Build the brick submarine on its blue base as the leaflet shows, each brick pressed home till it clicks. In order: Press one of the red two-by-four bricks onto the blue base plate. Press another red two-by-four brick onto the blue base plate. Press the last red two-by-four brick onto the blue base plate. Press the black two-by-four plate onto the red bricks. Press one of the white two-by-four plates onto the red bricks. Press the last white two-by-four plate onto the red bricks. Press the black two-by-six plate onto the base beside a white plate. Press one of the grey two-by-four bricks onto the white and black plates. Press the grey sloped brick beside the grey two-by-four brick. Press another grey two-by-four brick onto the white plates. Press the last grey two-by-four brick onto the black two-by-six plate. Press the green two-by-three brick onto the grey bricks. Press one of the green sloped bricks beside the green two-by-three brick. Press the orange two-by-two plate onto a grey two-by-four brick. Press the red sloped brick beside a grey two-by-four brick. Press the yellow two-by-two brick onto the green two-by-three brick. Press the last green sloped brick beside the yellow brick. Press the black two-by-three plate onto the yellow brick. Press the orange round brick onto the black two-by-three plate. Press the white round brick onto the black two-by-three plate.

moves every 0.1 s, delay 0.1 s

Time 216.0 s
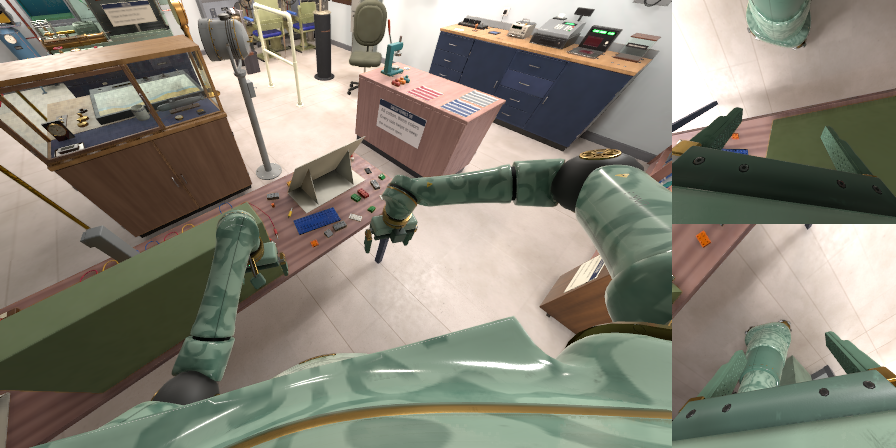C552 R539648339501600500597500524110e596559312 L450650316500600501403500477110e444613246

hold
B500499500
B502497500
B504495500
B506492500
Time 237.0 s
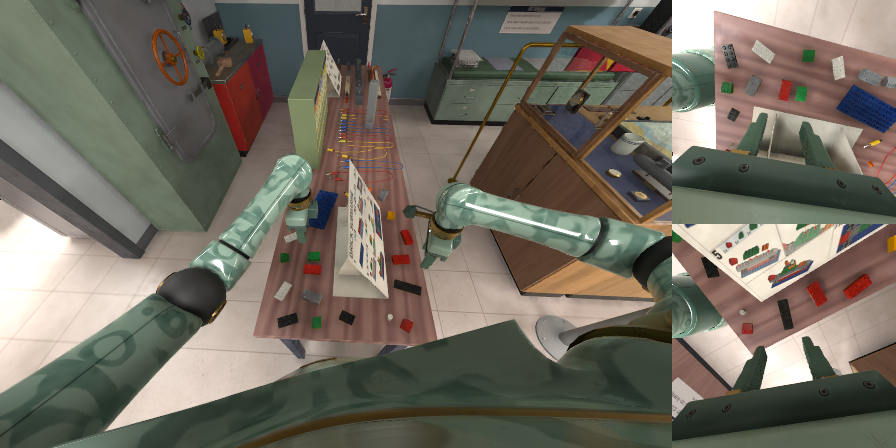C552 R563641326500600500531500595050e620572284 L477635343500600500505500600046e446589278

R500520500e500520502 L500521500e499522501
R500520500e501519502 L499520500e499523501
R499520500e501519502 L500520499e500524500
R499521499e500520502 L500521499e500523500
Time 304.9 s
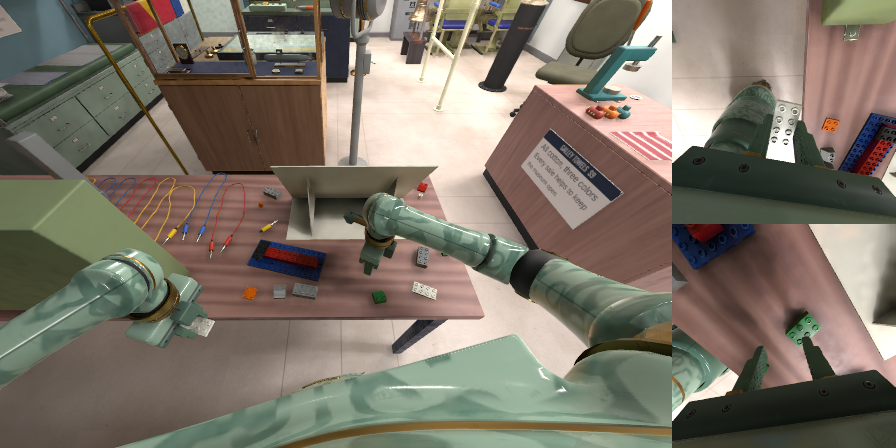C552 R525646324500600500542500591049e590594293 L426631280500600500524500597031e376580228

hold
hold
hold
R508499496 L505501508
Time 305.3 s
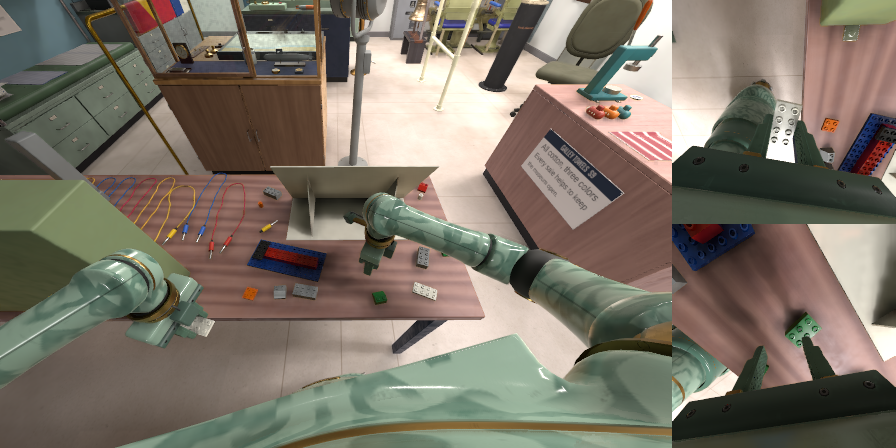C552 R526646324500600500542500591049e590594292 L426631280500600500524500597031e376580228

R517499493500499500500 L510503517
R527499489 L515504526
R533498486 L519505533
R538497484500499500500 L521504539
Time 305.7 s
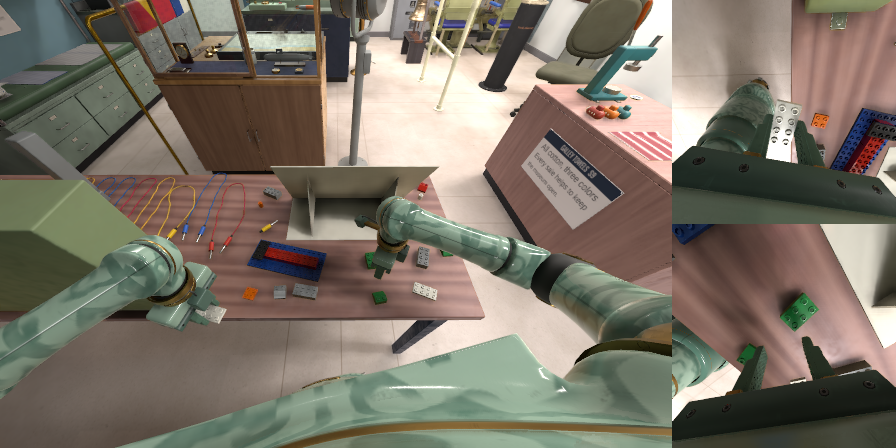C552 R534645320500600500542500591049e597592289 L431633288500600499524501597031e380583234

R541497483 L523504542
R543497482 L524504543
R541499482500499500500 L524504543e533509533
R535501485 L524505542
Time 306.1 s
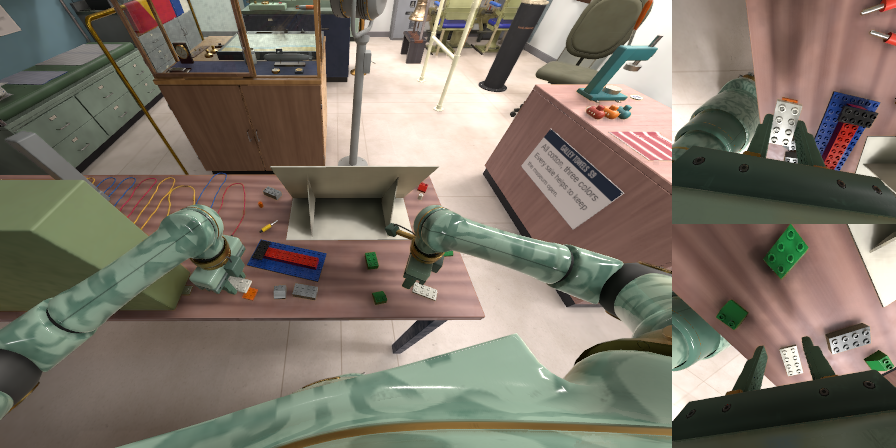C552 R552644313500600500541500591049e614584280 L441635307500600499524501597031e391588251

R527504488 L524506542
R518506492499499500500 L523508543
R510507496 L522511542
R504506498 L519513534
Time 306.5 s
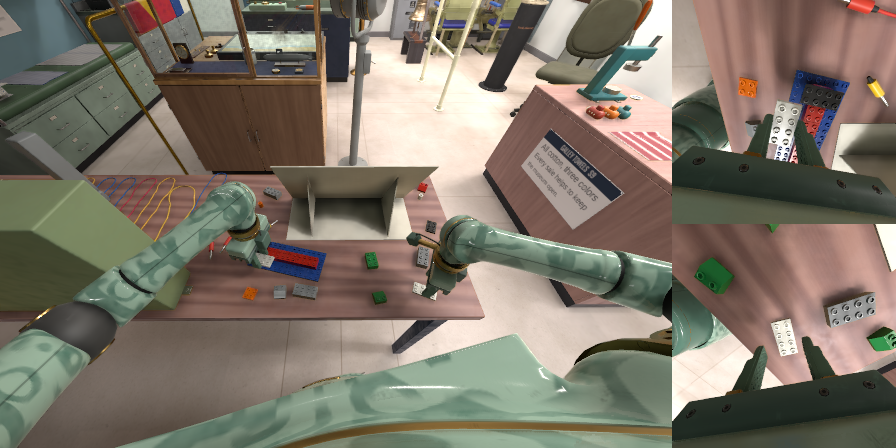C552 R563647308499600500539500592049e624575273 L452639327500600498524501597031e412589268

R501504499 L514513525
R499502499 L508512515
L504510508
L501508503
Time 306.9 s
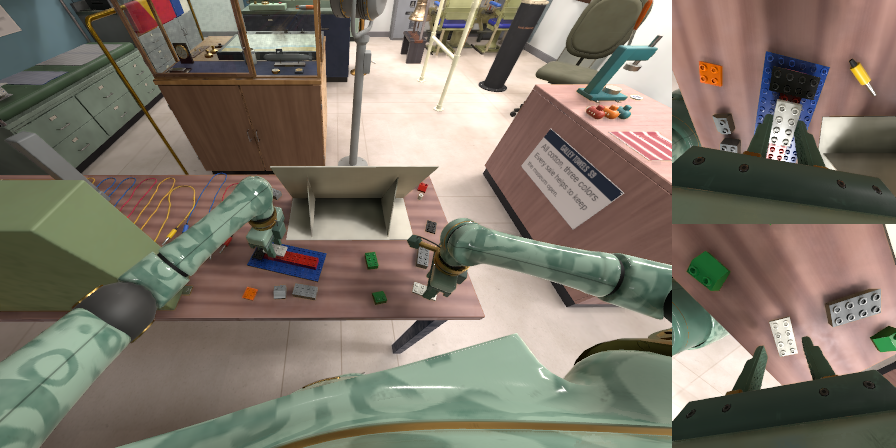C552 R563648308500600500539500592049e624576272 L456644335500600499524501597031e420589272

L500505500
hold
hold
L499500500
hold
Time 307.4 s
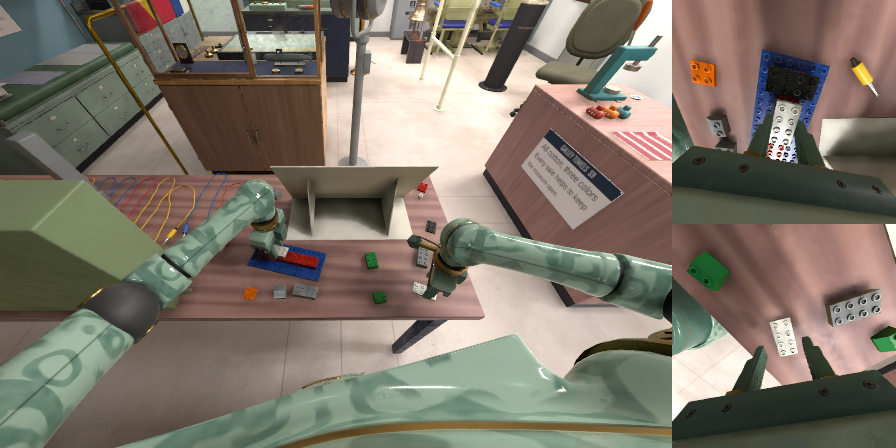C552 R563648308500600500539500592049e624576273 L457646335500600500524500597031e420589272

hold
hold
L499500499
L498502499501499499500
L498503499
